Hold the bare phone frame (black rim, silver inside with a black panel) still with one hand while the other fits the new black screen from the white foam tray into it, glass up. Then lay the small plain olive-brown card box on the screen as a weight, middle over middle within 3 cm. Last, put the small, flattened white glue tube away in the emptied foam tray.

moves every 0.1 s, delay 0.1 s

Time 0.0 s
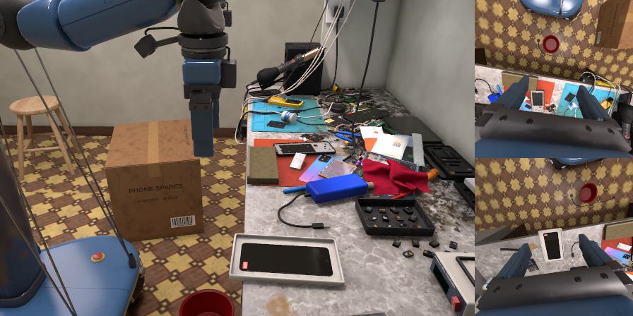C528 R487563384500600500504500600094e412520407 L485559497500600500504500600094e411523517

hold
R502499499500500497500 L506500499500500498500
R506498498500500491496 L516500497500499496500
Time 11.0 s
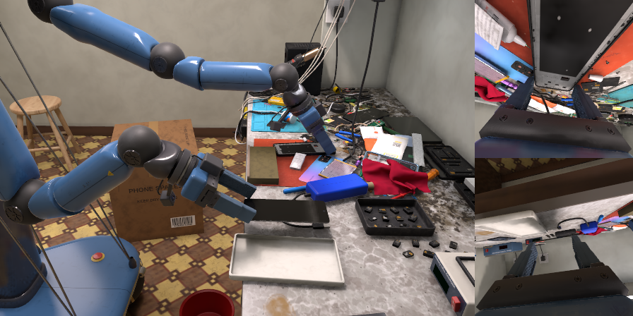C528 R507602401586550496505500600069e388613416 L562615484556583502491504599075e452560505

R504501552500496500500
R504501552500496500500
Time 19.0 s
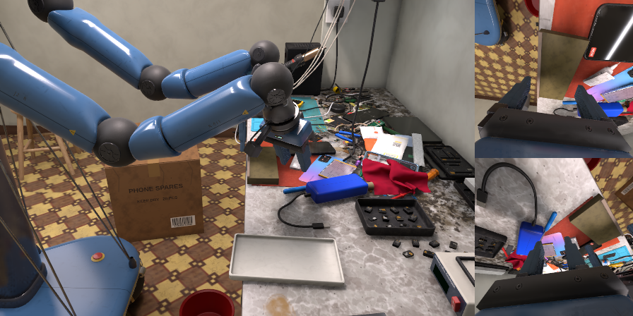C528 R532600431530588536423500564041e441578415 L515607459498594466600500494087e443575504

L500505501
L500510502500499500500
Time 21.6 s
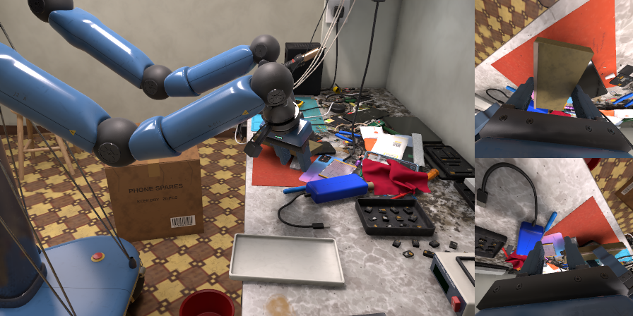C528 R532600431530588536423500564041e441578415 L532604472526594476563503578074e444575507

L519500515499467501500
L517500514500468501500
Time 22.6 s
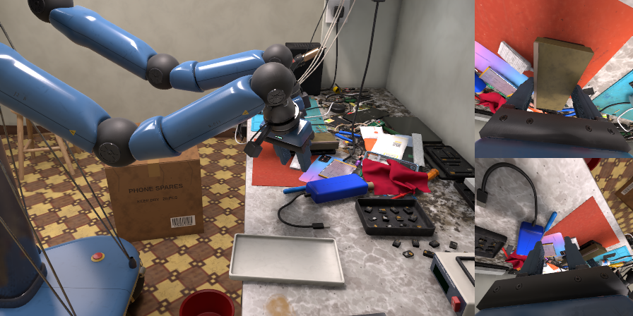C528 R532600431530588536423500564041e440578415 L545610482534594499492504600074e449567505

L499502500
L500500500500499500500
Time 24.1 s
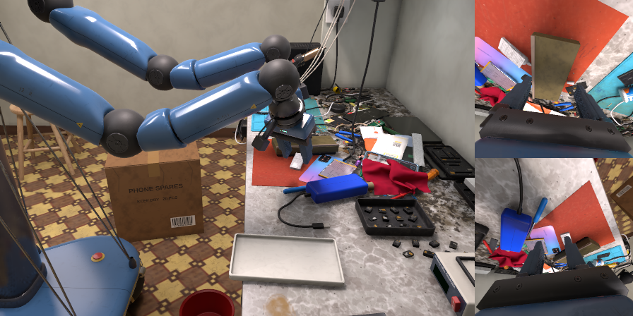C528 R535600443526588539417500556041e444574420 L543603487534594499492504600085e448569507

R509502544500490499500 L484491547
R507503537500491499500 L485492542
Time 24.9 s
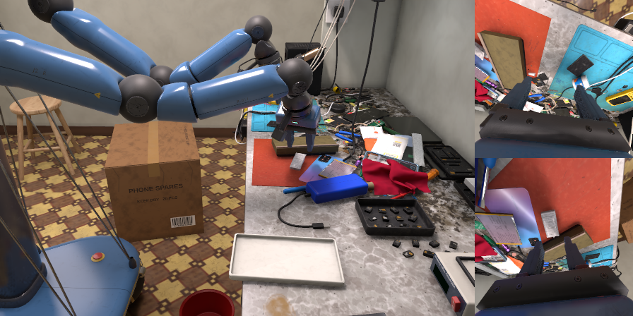C528 R540605465519588543409500541041e450562430 L534597512535594499492505600085e444579521

hold
hold
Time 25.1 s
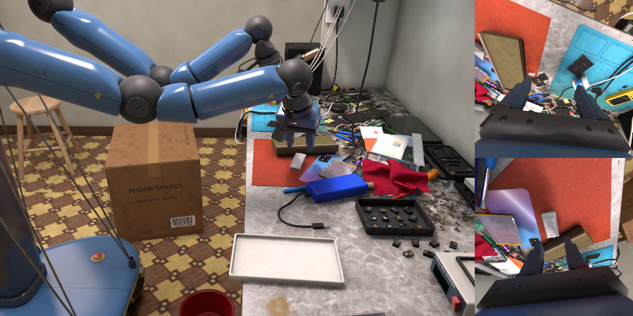C528 R540605465519588543409500541041e450562430 L534597512535594499492504600085e444579521

R499506499500501500500
R498513498
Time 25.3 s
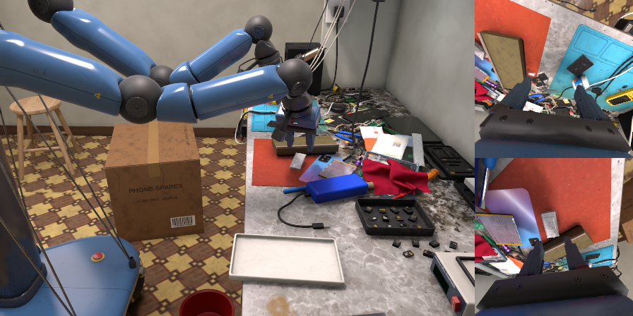C528 R540605465519588543409500541041e450562430 L534597512535594499492504600085e444579520

R498516497500501500500
R499516497
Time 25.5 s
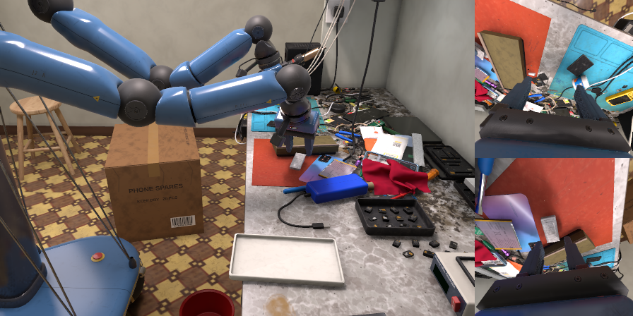C528 R539609464520588542409500542041e449563430 L534597512535594499492504600085e444579520

R499512499
R499508500500500499482
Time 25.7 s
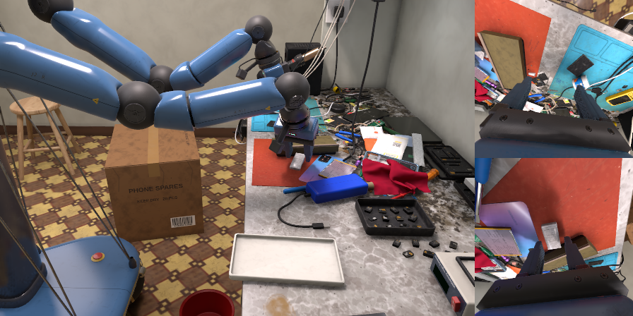C528 R539613464520588542410500543041e448565430 L534597512535594499492504600085e444579520

R500505500
R500503500500500500500
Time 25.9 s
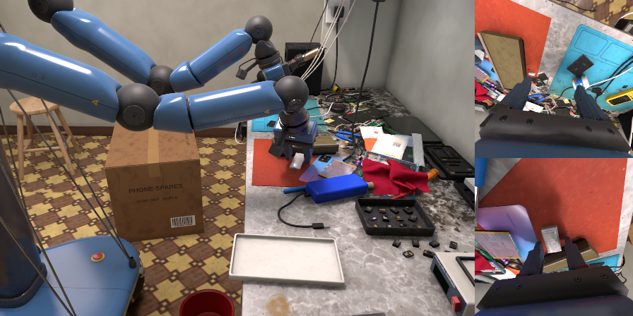C528 R539614464520588542410500543041e448566430 L534597512535594499492504600085e444579520

hold
hold
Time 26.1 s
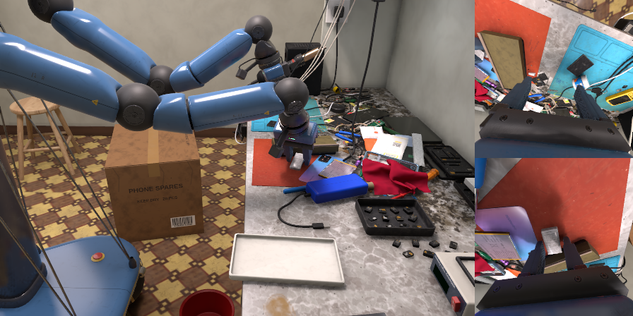C528 R539615464520588542410500543030e448566430 L534597512535594499492504600085e444579520

hold
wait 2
R499493499
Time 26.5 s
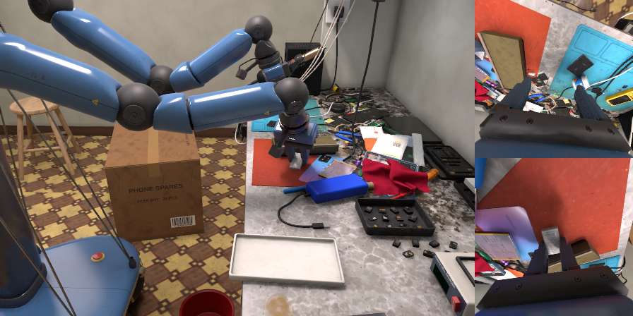C528 R539615464520588542410500543025e448566430 L534597512535594499492504600085e444579520

R498485497
R497475492
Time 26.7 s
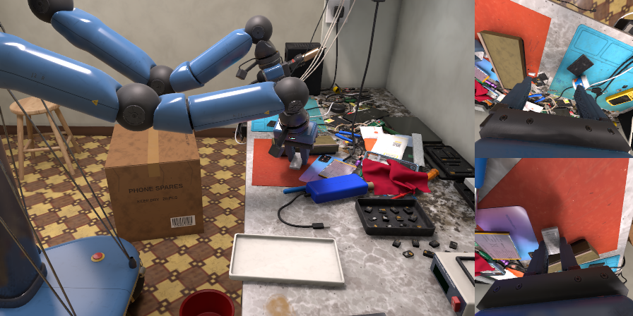C528 R539614464520588542410500543025e448566430 L534597512535594499492504600085e444579520

R495469485500502500500
R493477471500510500500
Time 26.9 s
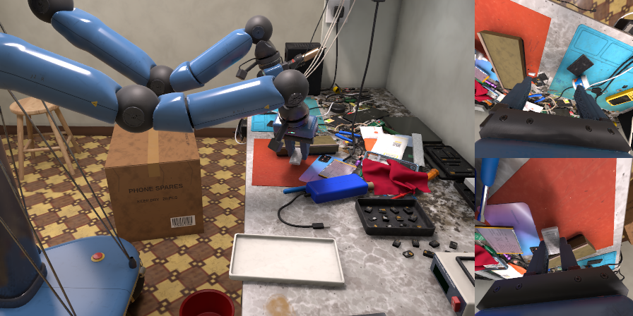C528 R538606461521588542410501543025e447567428 L534597512535594499492504600085e444579520

R492490457500519500500
R490498447500523501500
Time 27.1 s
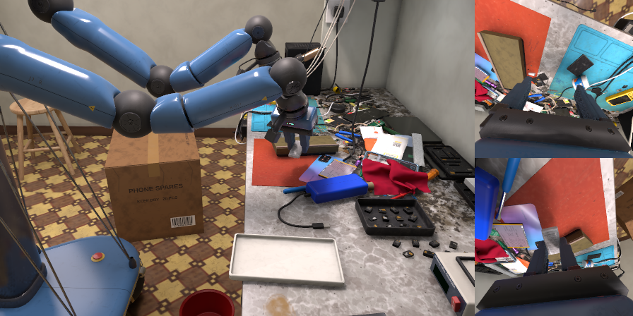C528 R537603456524588541413501549025e446570426 L534597513535594499492504600085e444579520

R489500441500524501500
R488501439500525500500
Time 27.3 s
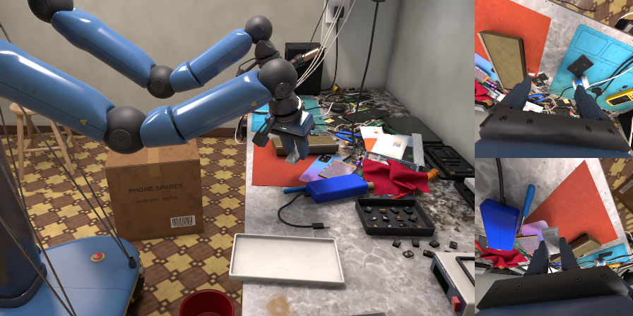C528 R534602441532588534426500567025e440580419 L534597512535594499492504600085e444579520

R488501440500525500500
R488500440500524500500
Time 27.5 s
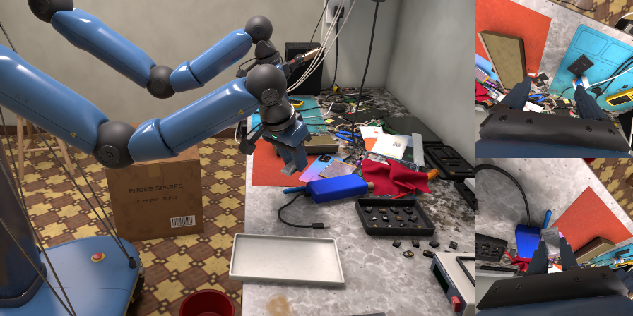C528 R532602431536588530437500577025e437583417 L534597512535594499492504600085e444579520

R488500439500524500500
R487500439500524500500
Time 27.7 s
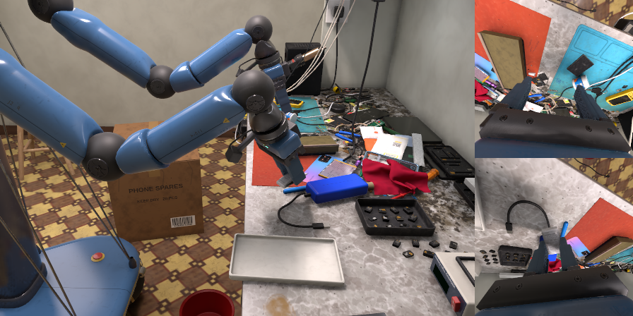C528 R529602418541588522452500588025e434586413 L534596512535594499492504600085e444579521

R487500440500524500500
R488501444500522500500
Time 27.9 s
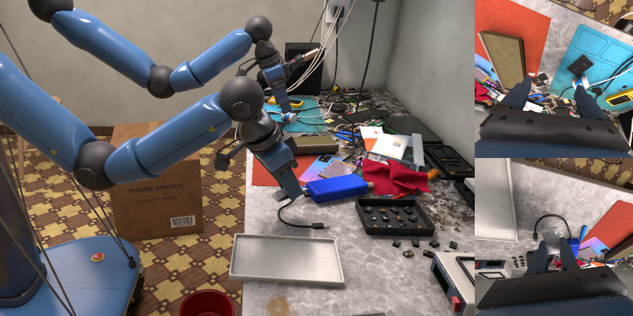C528 R526602404545588515469500595025e430589408 L534597512535594499492504600085e444579521

R489500450500520500500
R491501462499518501500
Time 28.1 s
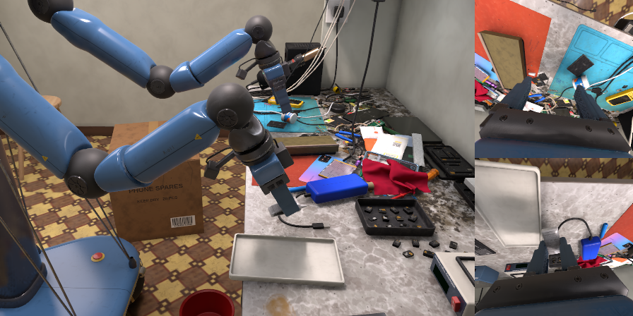C528 R522603388547588505490499600025e427591403 L534596512535594499492504600085e444579520

R494504474499515501500
R496508482500509500500
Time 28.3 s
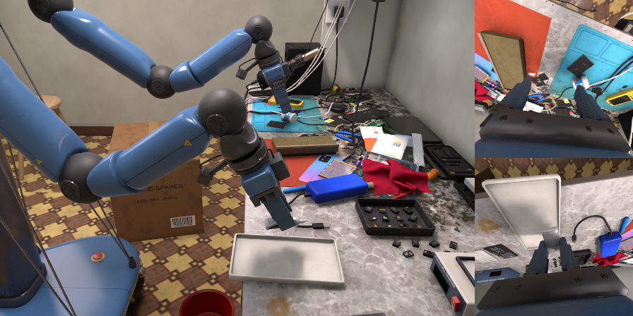C528 R520603382547588500501500600025e427591402 L534596512535594499492504600085e444579520

R497512487
R498516490
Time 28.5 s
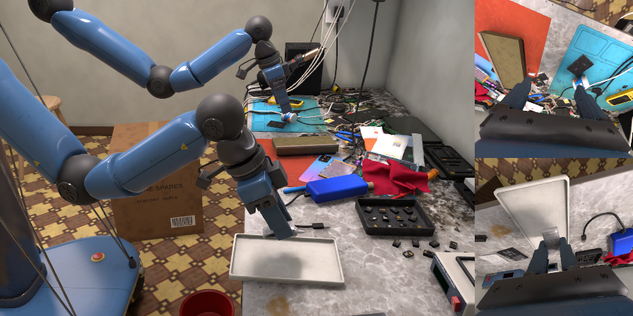C528 R519605377547588496509500600025e425592401 L534597512535594499492504600085e444579520

R499518494499500500500
R499517498
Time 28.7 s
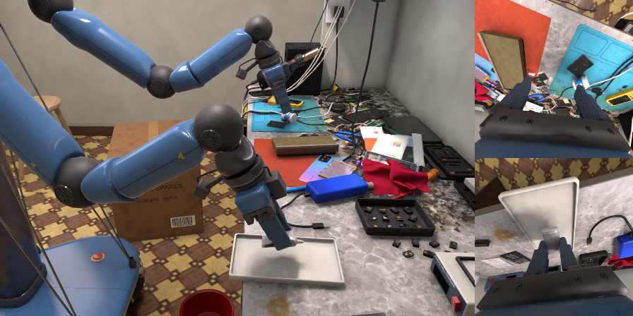C528 R519609375547588496509500600025e424593401 L534596512535594499492504600085e444579520

R499513501
R499507501
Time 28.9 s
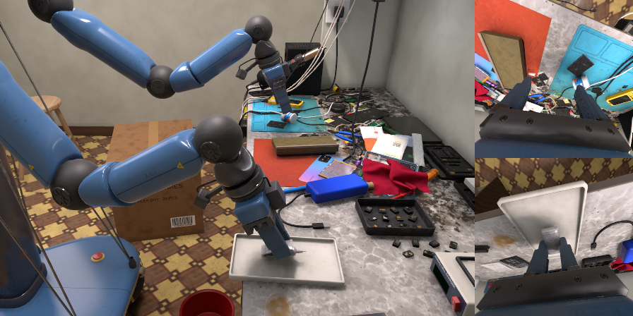C528 R519612375547588495509500600025e423594401 L534597512535594499492504600085e444579520

R500502500
hold
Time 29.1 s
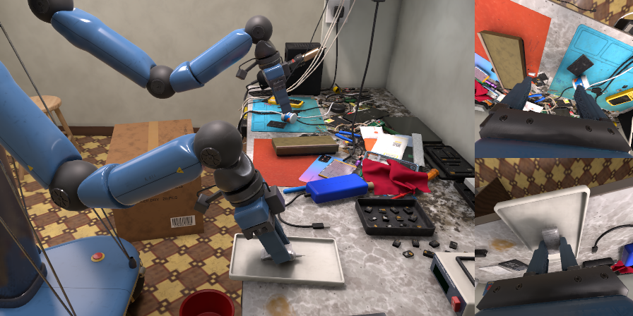C528 R519614375547588495509500600025e422595401 L534597512535594499492504600085e444579520

hold
R500500500500500500519
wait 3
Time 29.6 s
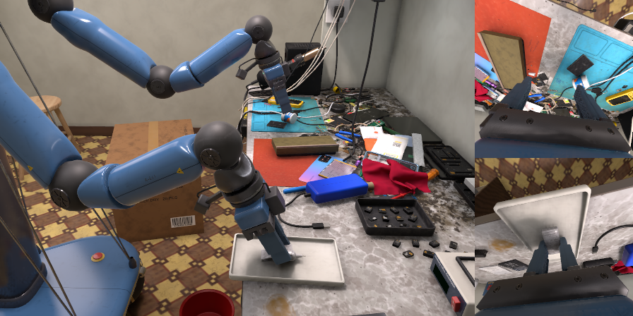C528 R519614375547588495509500600025e422595401 L534597512535594499492504600085e444579520

hold
hold
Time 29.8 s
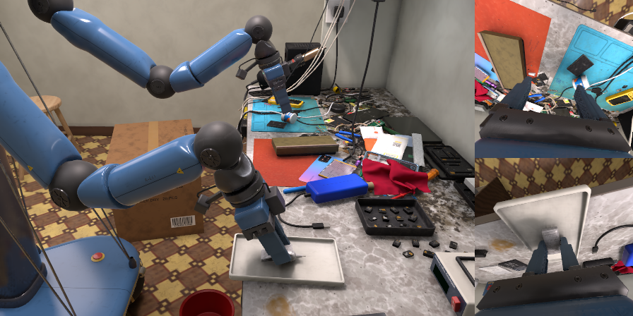C528 R519614375547588495509500600035e422595401 L534597512535594499492504600085e444579520

R499498500
R499493500
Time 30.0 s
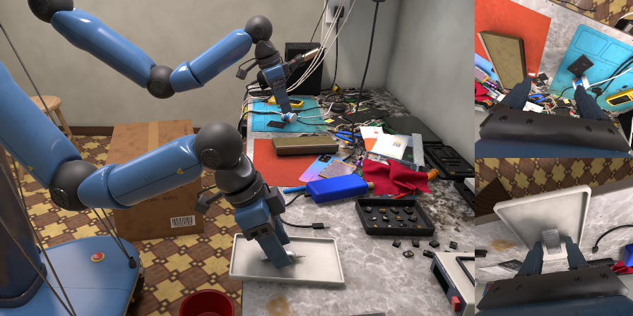C528 R519614375547588495509500600044e422595401 L534597512535594499492504600085e444579520

R499485500
R495475501
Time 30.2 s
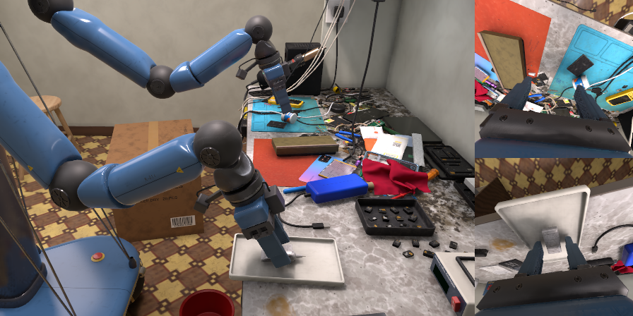C528 R519612375547588495509500600044e423594401 L534597512535594499492504600085e444579520

R489467501
R482465501
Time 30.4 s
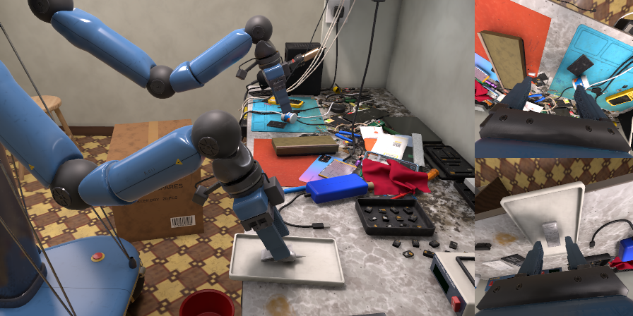C528 R518608375547588495509500600044e424594401 L534597512535594499492504600085e444579520

R477469502
R480478501
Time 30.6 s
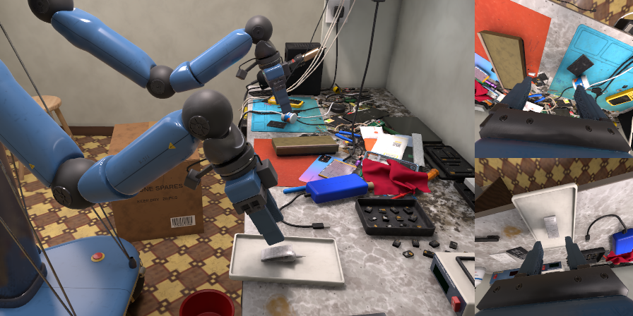C528 R514600375547588495509501600044e424593400 L534597512535594499492504600085e444579520

R486486500
R493493500
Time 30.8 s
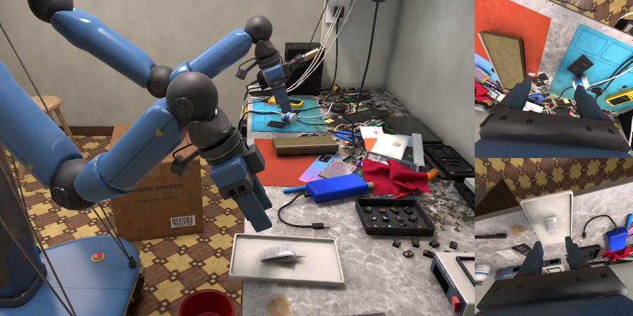C528 R509594376547588495509501600044e423593400 L534596512535594499492504600085e444579520

hold
hold
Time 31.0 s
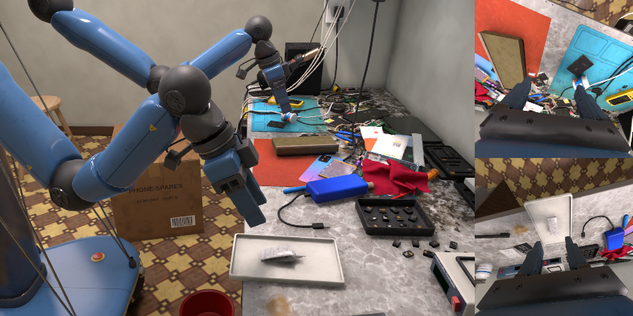C528 R507593376547588495509501600044e423593400 L534596512535594499492504600085e444579520

hold
hold
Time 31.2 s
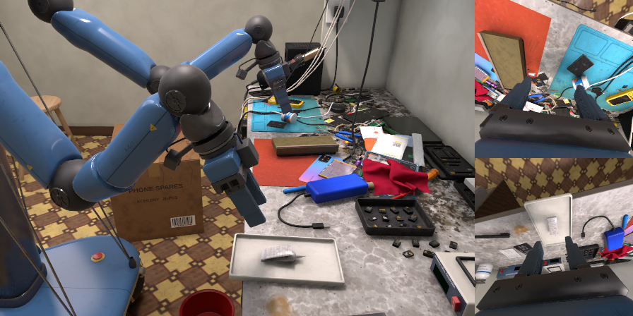C528 R508593376547588495509500600044e423593400 L534597512535594499492504600085e444579520

hold
hold
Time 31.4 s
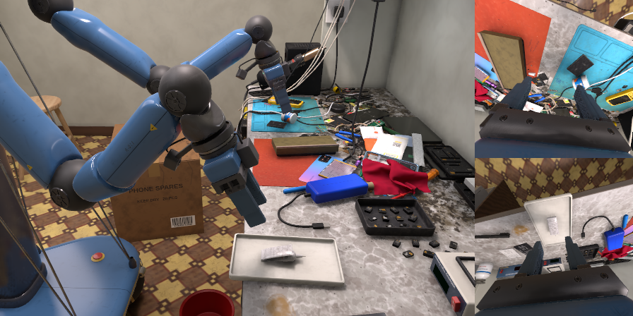C528 R508593376547588495509500600044e423593400 L534597512535594499492504600085e444579520

hold
hold
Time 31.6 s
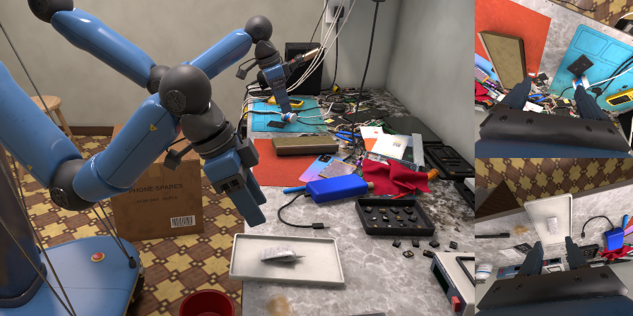C528 R508593376547588495509500600044e423593400 L534597512535594499492504600085e444579520

hold
hold
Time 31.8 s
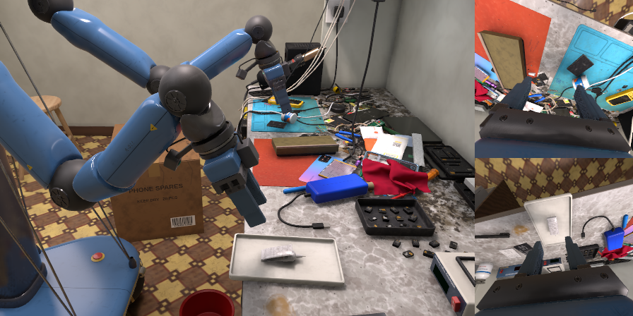C528 R508593376547588495509500600044e423593400 L534597512535594499492504600085e444579520

done
